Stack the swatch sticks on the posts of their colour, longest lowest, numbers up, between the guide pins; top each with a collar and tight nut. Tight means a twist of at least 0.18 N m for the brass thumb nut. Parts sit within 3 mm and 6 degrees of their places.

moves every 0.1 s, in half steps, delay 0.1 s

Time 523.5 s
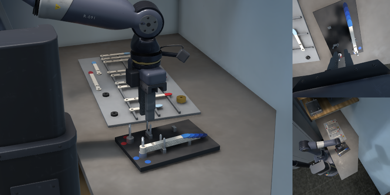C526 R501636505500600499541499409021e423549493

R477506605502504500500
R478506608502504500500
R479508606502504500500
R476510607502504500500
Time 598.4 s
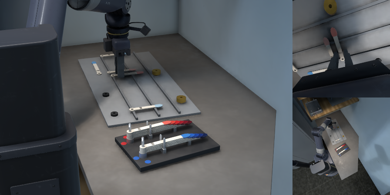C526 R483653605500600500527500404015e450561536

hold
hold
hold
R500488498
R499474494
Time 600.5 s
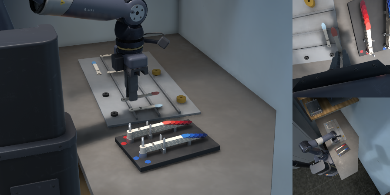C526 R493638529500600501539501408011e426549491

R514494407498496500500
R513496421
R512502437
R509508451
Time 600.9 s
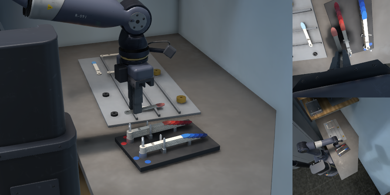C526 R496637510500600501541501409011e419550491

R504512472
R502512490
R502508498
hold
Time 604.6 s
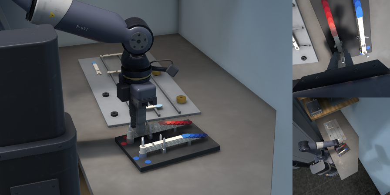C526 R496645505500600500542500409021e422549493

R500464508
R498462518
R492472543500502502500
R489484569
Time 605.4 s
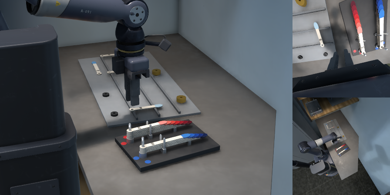C526 R493638528500600499540499408021e423549490

R482508609502506500500
R482510609502506500500
R482510609502506500500
R480510608502506500500
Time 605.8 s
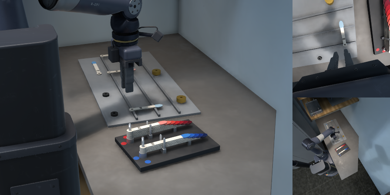C526 R489640551500600499535499406021e433549496

R480510610502506500500
R482510609502506500500
R482510609502506500500
R482510611502506500500
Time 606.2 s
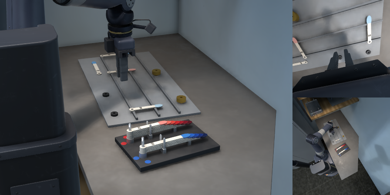C526 R486641575500600499531499405021e441550509

R482510609502506500500
R483510605
R483508595502504500500
R486508581
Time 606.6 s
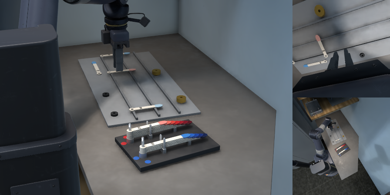C526 R482643598500600499528499404021e446556525

R490508565
R491510549
R495508530
R499508514
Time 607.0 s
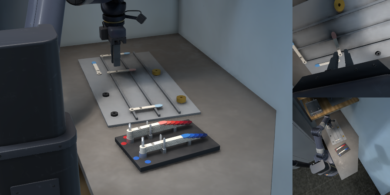C526 R480645611500600500527500404021e448561537

R499504506
hold
R500500500
hold
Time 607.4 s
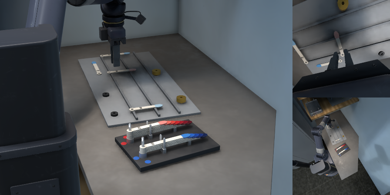C526 R480646612500600500527500404021e449562538

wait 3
R500498498
R499498496
hold
hold
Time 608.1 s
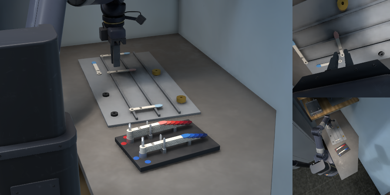C526 R480646612500600500527500404021e449562538

hold
R500510500
R502520500
R502526500
R502524500
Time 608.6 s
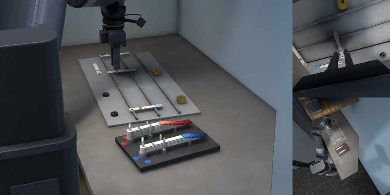C526 R480649612500600500527500404021e449562539

R500518498
R500510498
hold
hold
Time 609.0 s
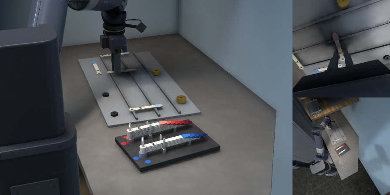C526 R480653612500600500527500404021e449563540

R498500500500500500479
hold
hold
R500498498
hold
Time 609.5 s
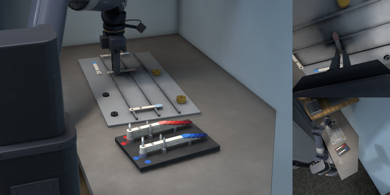C526 R480653612500600500527500404011e449563540

hold
hold
R500488498
R501476494
R505464479
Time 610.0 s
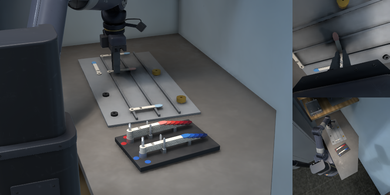C526 R480651612500600500527500404011e449563540

R508458457
R512464429500498500500
R514476411
R516484399498496500500
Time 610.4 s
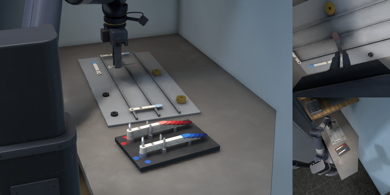C526 R482644601500600500528501404011e448558531

R519490396498496500500
R519492396500494500500
R517490395500494500500
R517490397498494500500
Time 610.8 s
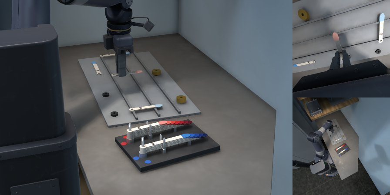C526 R485642578500600501531501405011e443552514

R518490398498494500500
R519492396498496500500
R518492398498496500500
R519490396498494500500
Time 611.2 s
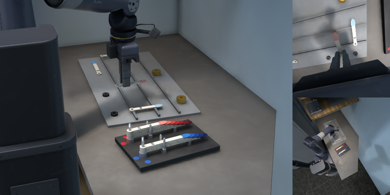C526 R489640556500600501535501406011e436549500

R519490396498494500500
R518492398498494500500
R519492396498494500500
R518490398498496500500
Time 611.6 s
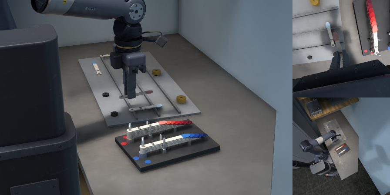C526 R492638533500600501539501408011e427549491

R517492403498496500500
R515494413
R514498425496498499500
R513502439
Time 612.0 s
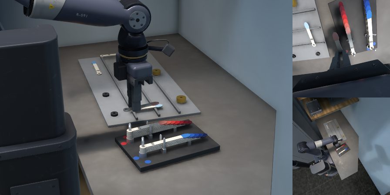C526 R495637513500600501541501409011e420550490

R510508455
R506512475
R502512490
R502508498
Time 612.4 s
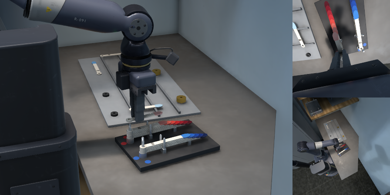C526 R496639505500600500542500409011e419550492

hold
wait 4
R500500502
hold
hold
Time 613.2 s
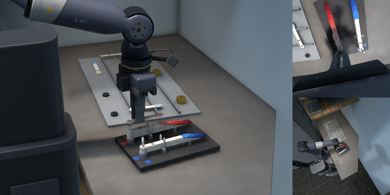C526 R497640505500600500542500409011e420550492

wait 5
R502502500
R502506502
R500510502
R500512500
R500512500
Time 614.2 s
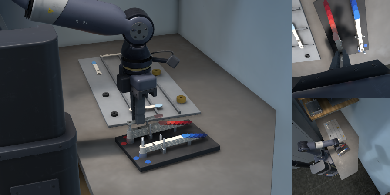C526 R497641505500600500542500409011e420549492

R500510500
R500510500
R500512500
R500512500
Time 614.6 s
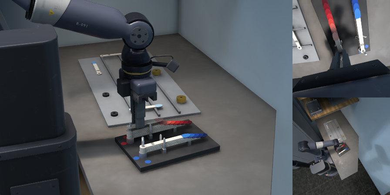C526 R497643505500600500542500409011e421549492

R500508500
hold
hold
R500500500500500500510
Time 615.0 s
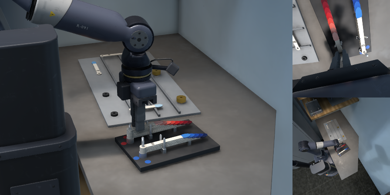C526 R497645505500600500542500409011e422549493

hold
hold
hold
hold
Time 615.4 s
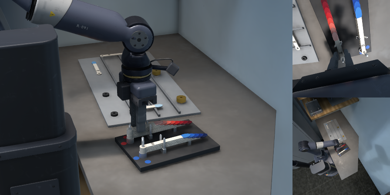C526 R497645505500600500542500409021e422549493

hold
R500488502
R500474502
R498466510500498500500
R495464523500496500500
R485474548500488500500
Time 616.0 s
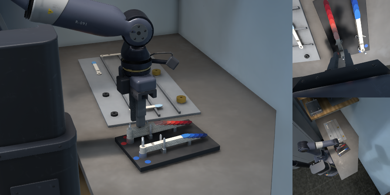C526 R497640506500600500542500409021e420549492

R478488571500480500500
R474500589502474500500
R472504600502468502500
R469506602500464502500
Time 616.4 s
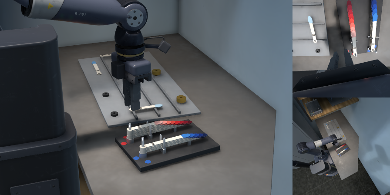C526 R493637520501600500554500416021e420550489

R471508596500464500500
R472508592502464500500
R474508591502462500500
R475508587502462500500
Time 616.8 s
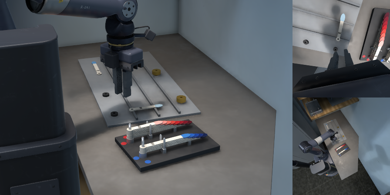C526 R486638541500600499574499433021e427549490

R475508585502464500500
R476508583502464502500
R475508585502462502500
R475506585502462500500
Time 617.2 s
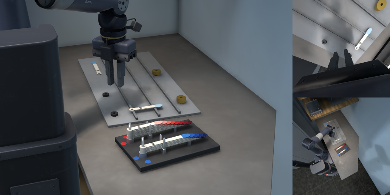C526 R481640559500600499590500456021e434549498

R475506585502464500500
R475506587502464500500
R474508589502462500500
R472508590500462500500
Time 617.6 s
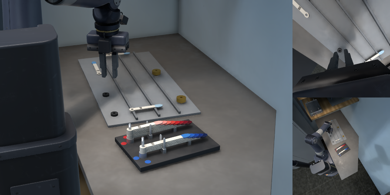C526 R476641578500600500598500483021e439550510

R471508594500464500500
R471508596502466500500
R470508598502468500500
R474508589502472500500
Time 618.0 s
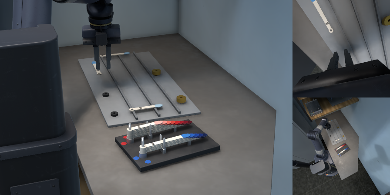C526 R470643599500600499599500510021e442555525

R477510577502478500500
R483514560502488500500
R487516542500494500500
R492514525
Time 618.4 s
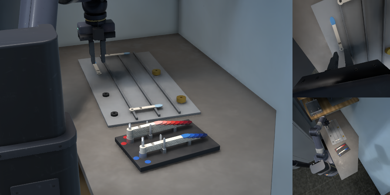C526 R465645616500600500597500526021e443561538

R498510510
R500506502
hold
R500500498
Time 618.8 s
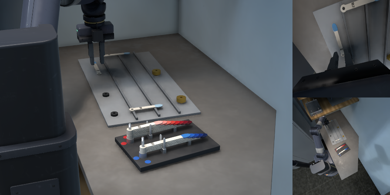C526 R464648619500600500596500527021e443563542

R500500498
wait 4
R500498498
hold
hold
hold
R500510498
R502520500
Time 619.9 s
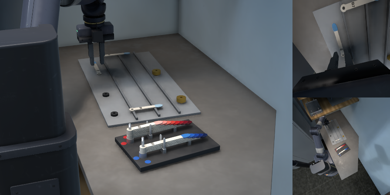C526 R464648619500600500596500527021e443563542

R502520500
R502516500
hold
hold
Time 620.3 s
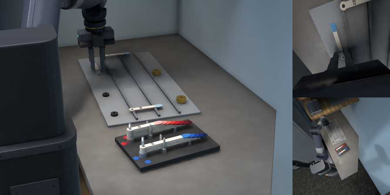C526 R465653619500600500596500527021e444564543

hold
R498500498
R498504500
R500506500
R500508498
